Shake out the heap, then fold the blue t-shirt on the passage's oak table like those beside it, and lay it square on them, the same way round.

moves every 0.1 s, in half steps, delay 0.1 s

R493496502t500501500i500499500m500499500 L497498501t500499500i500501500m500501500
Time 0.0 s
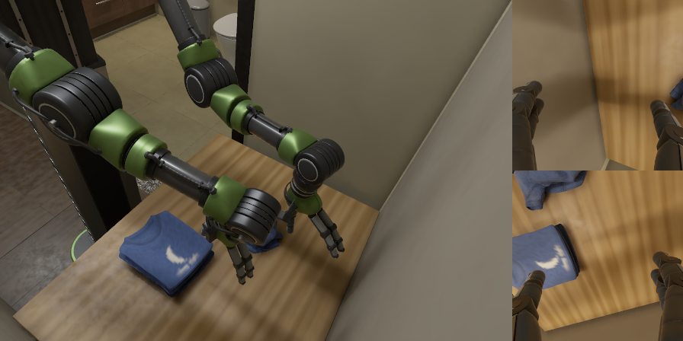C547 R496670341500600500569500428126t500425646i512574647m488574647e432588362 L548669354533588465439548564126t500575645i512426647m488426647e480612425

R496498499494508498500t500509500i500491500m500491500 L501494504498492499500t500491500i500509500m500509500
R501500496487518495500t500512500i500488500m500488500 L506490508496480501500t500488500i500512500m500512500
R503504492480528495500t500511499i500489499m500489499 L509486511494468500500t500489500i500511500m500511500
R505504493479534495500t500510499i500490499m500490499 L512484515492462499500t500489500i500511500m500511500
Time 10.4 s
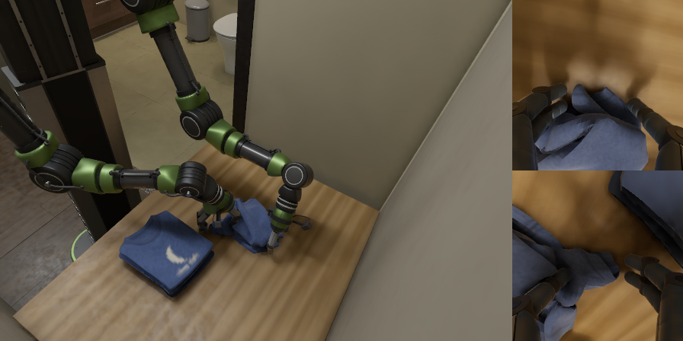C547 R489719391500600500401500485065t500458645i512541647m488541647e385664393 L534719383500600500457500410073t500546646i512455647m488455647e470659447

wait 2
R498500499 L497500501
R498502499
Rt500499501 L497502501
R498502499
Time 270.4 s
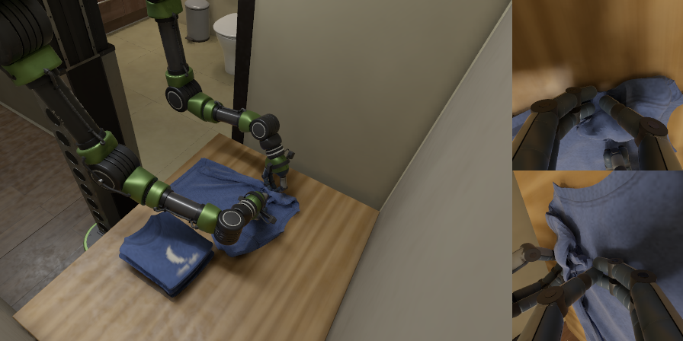C547 R523718411533577555457564436000t500496645i512504647m488504647e418666398 L534720433504599491566490425003t500511645i512490647m488490647e448674499

Rt500506497i500494498m500494498
R498498499t500505497i500495498m500495498 Lm500498500
Rt500501500i500499500m500499500
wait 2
Rt500500499
Rt500499500i500500499m500500499 Lm500499501
Rt500501500
Ri500499499m500499499
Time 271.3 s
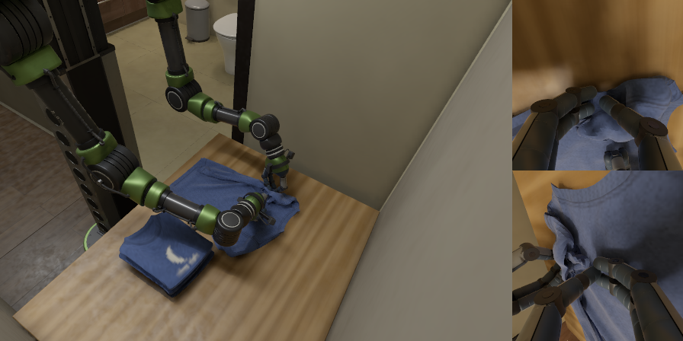C547 R523718410533577555457564436000t500496645i512504646m488504646e418666398 L534721433504599491566490425003t500511645i512490647m488490646e448674499

Rt500502499i500498499
Ri500498500m500498500
hold
Lm500499501
Rt500501500
Ri500499499m500499499
Rt500501500
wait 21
Lm500498500
hold
hold
hold
R504490508 Lm500499501
R511482517501500498500
R515478524
R517482529
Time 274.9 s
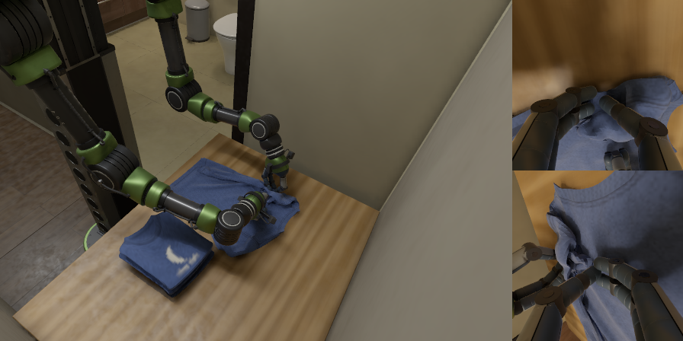C547 R524717411533576555457564436000t500496645i512504646m488504646e418666398 L534721433504599491566490425003t500511645i512490647m488490646e448674499

R521488532
R523494538
R521498537
R518500534 Lm500499501
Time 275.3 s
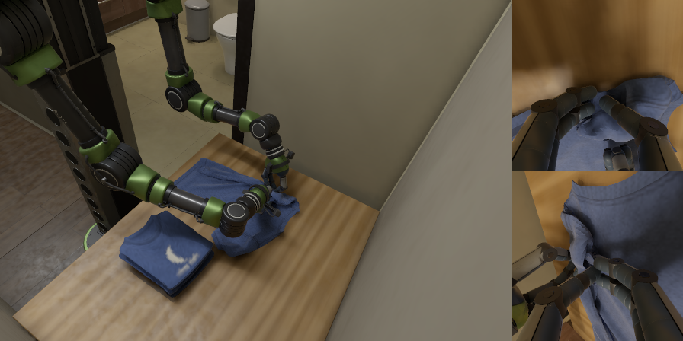C547 R527715417534576555458565436000t500496645i512504646m488504646e420666400 L534721433504599491566490425003t500511645i512490647m488490646e448674499

R511504523t500505499i500496499m500497499
R504506512t500512495i500491497m500492497
R501512504t500518491i500486494m500487494
R497516501t500519489i500484492m500485493
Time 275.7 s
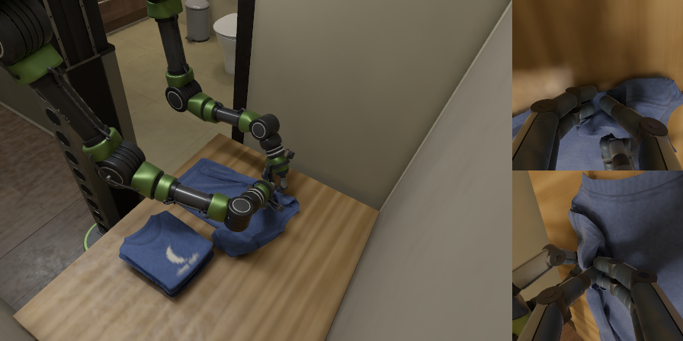C547 R530716421534576555458565437000t500498645i512503647m488504646e422665401 L534720434504599491566490425003t500511645i512490647m488490647e448674499

R498518499i500485492
R498516499
R496510499
R495504496
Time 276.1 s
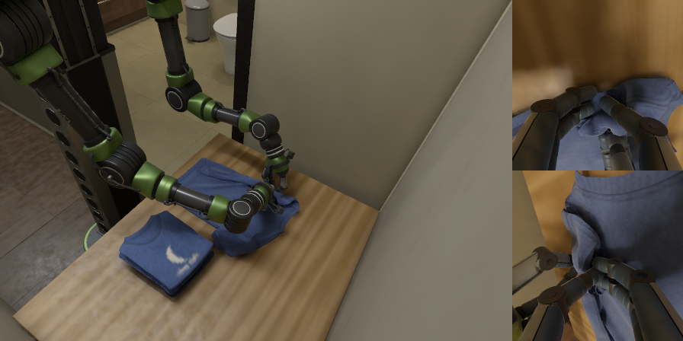C547 R530719421534576555458565437000t500500644i512502646m488503646e423664400 L534720433504599491566490425003t500511645i512490647m488490647e448674499

R493502491
R490500486
R487500483
R486500480
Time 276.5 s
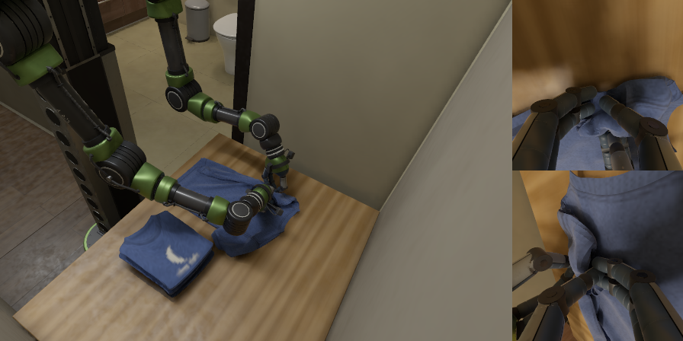C547 R529719419534576555458565437000t500500644i512502646m488503646e422665400 L534720433504599491566490425003t500511645i512490647m488490647e448674499

R484500480
R484498480
R486498480
R486498480
